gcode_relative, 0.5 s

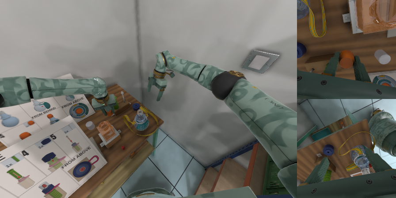R 586 -92 982, -12 22 -97, -89 -45 0, 90. L 534 183 911, 5 2 -100, -25 97 0, 34. Base. Camera 142 -9 1391, 70 -8 -71, -12 -99 0

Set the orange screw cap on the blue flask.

T2 G91 G1 X-28.0 Y-106.5 Z59.8 A1.2 B-0.3 C25.4 S24.7
